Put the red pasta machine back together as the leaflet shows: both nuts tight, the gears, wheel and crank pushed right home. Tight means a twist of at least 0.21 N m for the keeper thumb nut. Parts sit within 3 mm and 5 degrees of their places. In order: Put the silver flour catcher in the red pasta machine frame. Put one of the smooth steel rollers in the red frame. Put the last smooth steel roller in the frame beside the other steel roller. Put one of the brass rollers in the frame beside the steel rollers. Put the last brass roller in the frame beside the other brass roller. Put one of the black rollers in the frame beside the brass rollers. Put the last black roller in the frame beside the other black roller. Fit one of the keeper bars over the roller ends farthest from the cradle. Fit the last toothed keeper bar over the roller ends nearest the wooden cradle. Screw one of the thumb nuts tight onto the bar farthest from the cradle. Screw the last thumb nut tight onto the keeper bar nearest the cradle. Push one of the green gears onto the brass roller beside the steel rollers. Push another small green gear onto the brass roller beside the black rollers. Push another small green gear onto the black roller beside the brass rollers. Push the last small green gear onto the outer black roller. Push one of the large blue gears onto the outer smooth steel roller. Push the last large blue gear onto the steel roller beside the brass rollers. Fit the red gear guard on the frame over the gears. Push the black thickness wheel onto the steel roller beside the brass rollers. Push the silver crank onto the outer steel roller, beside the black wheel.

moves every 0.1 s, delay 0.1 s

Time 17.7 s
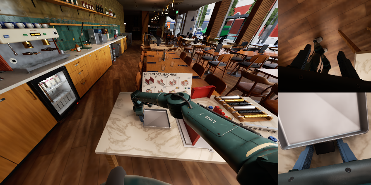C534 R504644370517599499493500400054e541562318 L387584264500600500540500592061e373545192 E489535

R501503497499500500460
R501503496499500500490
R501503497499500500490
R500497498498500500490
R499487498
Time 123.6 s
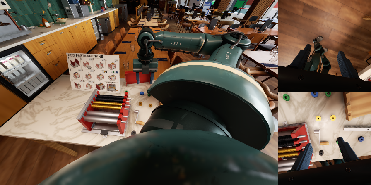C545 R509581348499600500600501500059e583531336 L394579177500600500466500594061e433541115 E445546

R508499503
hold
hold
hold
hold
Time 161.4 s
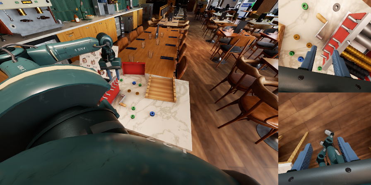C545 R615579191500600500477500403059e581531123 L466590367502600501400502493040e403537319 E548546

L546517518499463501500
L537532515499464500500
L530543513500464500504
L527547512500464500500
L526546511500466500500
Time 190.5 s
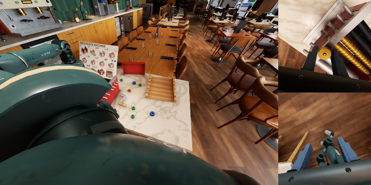C545 R615579191500600500477500403059e581531123 L402599376500600501597500525035e394537302 E548546

L500500500499448500500
L500500500499443499500e499501500
L500500500500442499500
L500500499499443500500e499501499
L500500499499443500500
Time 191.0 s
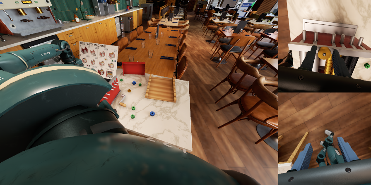C545 R615579191500600500477500403059e581531123 L401599376500600501542499591037e394537301 E548546

L500500500499443500500e499501500
L500500500499443500500
L500500500500442499500e499500499
L500500500500442500500e499501498
L500500499499443500500
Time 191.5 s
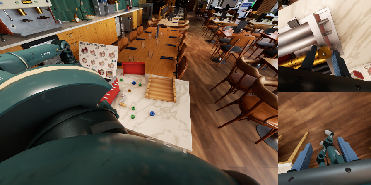C545 R615579191500600500477500403059e581531123 L401599376500600501432499574037e394537301 E548546

L501500500499443499500e499500500
L501500500499442499500
L500500500499442500500e499500500
L500500500499443500500
L501500500499443500500e499501500
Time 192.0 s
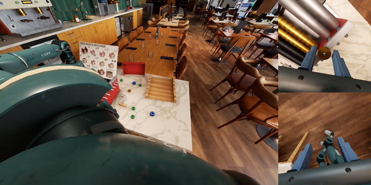C545 R615579191500600500477500403059e581531123 L402600376500600501403500476037e394537301 E548546

L500500500499442500500
L500500501500444500500e499501500
L500500501500453500500
L500500500499467500479
L500500500500494500500e499501500
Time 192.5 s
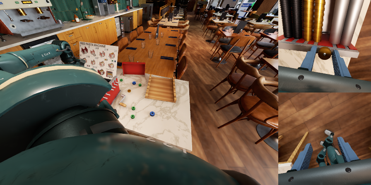C545 R615579191500600500477500403059e581531123 L402600376500600501464501407037e394537301 E548546

L500500500500520500500
L500500500500539500500
L500500500501550500500e499501499
L500500500501555500500
L500500500501556500500e499501499
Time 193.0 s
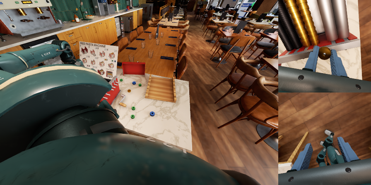C545 R615579191500600500477500403059e581531123 L402600376500600501421500439027e394537301 E548546

L500500500501556500500
L500500500501556500500e499501499
L500500500501556500500
L500500500501555500500e498502498
L500500500501555500500
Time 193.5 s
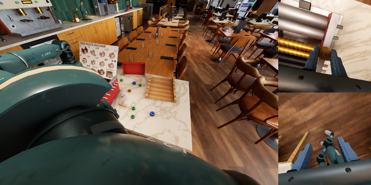C545 R615579191500600500477500403059e581531123 L402600376500600500408500538027e394537302 E548546

L500500500501556500500e499501499
L500500500501556500500
L500500500501554500500e499501499
L500500500501545500500
L500500500501534500500
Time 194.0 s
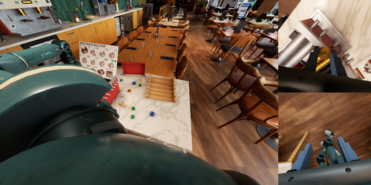C545 R615579191500600500477500403059e581531123 L401600376500600500483500598027e394537302 E548546

L500500500501519500500
L500500500501507500500
hold
hold
L500500500501508500500e499502499
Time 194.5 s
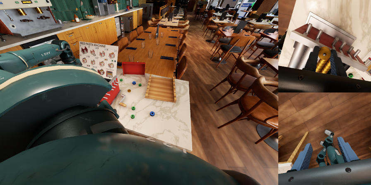C545 R615579191500600500477500403059e581531123 L401600376500600500507500600027e394537302 E548546

L500500500501515500500
L500500500501518500500
L500500500501519500500
L500500500501517500500e499502499
L500500500501514500500
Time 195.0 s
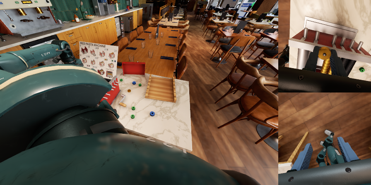C545 R615579191500600500477500403059e581531123 L401600376500600501534499594027e394537302 E548546

L500500500500510500500
L500500500500507500500
L500500500500505500500
L500500500500504500500
L500500500500499500500
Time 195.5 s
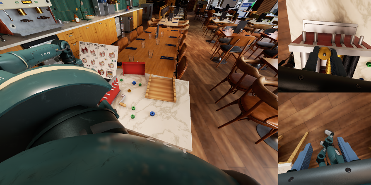C545 R615579191500600500477500403059e581531123 L401599376500600501546499589027e394537302 E548546

hold
hold
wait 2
L500500500500502500500
L500500500500505500500
L500500500500505500500
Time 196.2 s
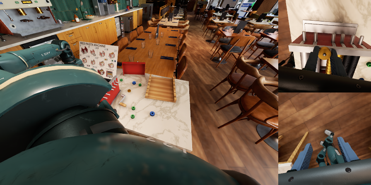C545 R615579191500600500477500403059e581531123 L401599376500600501547499588027e394537302 E548546

hold
hold
L500500500500501500514
hold
hold
hold
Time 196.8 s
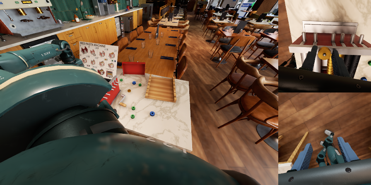C545 R615579191500600500477500403059e581531123 L401599376500600500549500587034e394537302 E548546

L500494500
L500483500
L505476503500498500500
L514474509500494500500
L528480516500489500503e507501519
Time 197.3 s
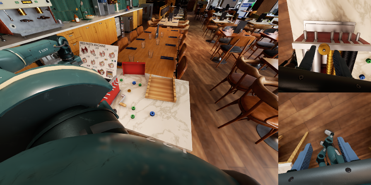C545 R615579191500600500477500403059e581531123 L402593377500600501549499587041e394535302 E548546

L542491523499483500500
L552498525499479500504
L557500519499478500500
L559500513500478500500
L559500509500477500500
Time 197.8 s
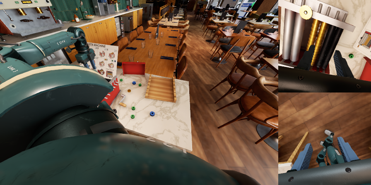C545 R615579191500600500477500403059e581531123 L425588387500600500519500598045e400535316 E548546

L559502508499478500500
L559507507499480500500
L554518505500485500503
L546532500500491500500
L539543497500496500500
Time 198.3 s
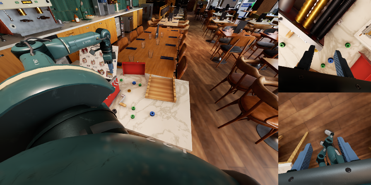C545 R615579191500600500477500403059e581531123 L454591391500600500485500599045e412536331 E548546

L536548496
L533548495501500500500
L530545495
L525537496
L518527497
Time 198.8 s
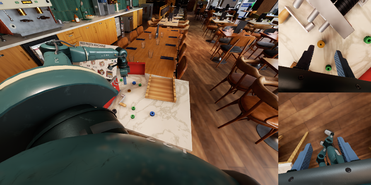C545 R615579191500600500477500403059e581531123 L476617389500600500479500598048e423540340 E548546

L510516499
hold
L501501500
hold
hold
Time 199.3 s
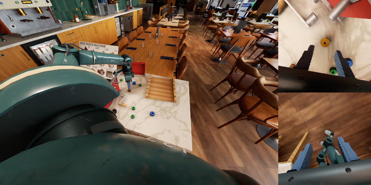C545 R615579191500600500477500403059e581531123 L481625388500600500479500598048e427543343 E548546

L499510501
L498521502500500501497
L498526502e509503505
L500525501501500500495
L500521501
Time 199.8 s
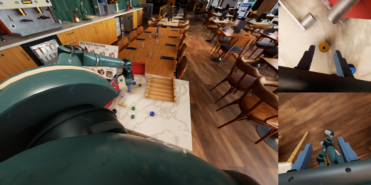C545 R615579190500600500477500403059e581531123 L480633388500600500479500598042e430544344 E548546

L500519500
L499511500
L500504500
hold
hold
L500500500500500500460
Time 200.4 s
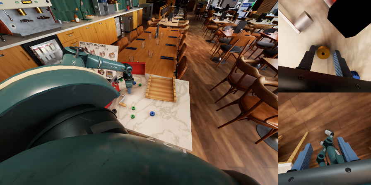C545 R615579191500600500477500403059e581531123 L480640388500600500479500598042e432546345 E548546

L500500500500500500460
L500500500500500500463
hold
hold
hold
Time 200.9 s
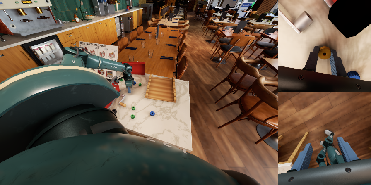C545 R615579191500600500477500403059e581531123 L480640388500600500479500598027e432546345 E548546

L500494500
L500484500
L501475497500495500500
L502470492499487500500
L503470486499476500500
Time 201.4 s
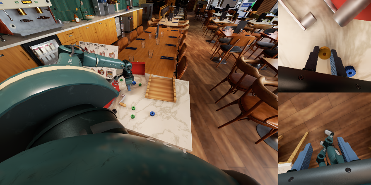C545 R615579191500600500477500403059e581531123 L481632387500600500474500597027e430544344 E548546

L504472480500464500500
L505474476500457500500
L505475474499454500500
L502476475499454500500
L498476477499454501500
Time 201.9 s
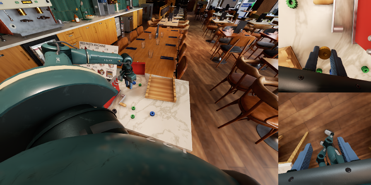C545 R615579191500600500477500403059e581531123 L483619377500600501422500563027e422540340 E548546

L492476479499454501500
L486475481500454500500
L481475482500454500500
L480476482499454500500e478496479
L480476483499454500500e479499478
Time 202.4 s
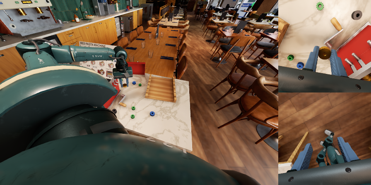C545 R615579191500600500477500403059e581531123 L477605366500600501402500482027e412536331 E548546

L479477484499454500500e481499477
L476480487499454500500e482498476
L472484492499454501500
L470487498499454501500
L467491502500454500500
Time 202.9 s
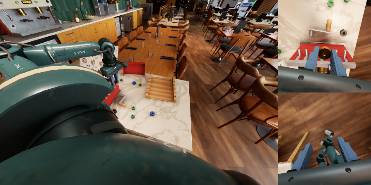C545 R615579191500600500477500403059e581531123 L465594359500600500450500413027e402535318 E548546

L467493504500457500500e488498477
L470496504500462500500e490501480
L478501503500472501500e495501489
L488508502500485501500
L496510501500494500500
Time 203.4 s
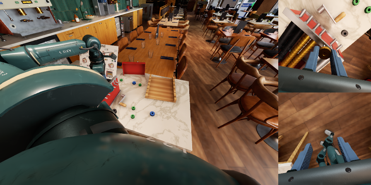C545 R615579191500600500477500403059e581532123 L448592361500600500523501403027e396535307 E548546

hold
L500501500
hold
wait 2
L500501499
L500503499500499500500
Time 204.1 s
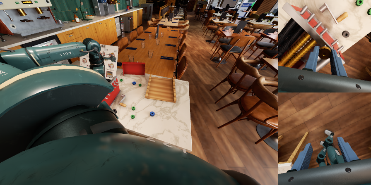C545 R615580191500600500477500403059e581531123 L448594361500600500525500403027e396534307 E548546

L500504500
L500504500
L501504500
L501505500
L500505500
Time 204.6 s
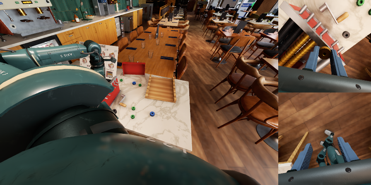C545 R615580191500600500477500403059e581531123 L448596360500600500526500404027e396534307 E548546

L499505500
L500505500
L499505500
L499505500
L499504500
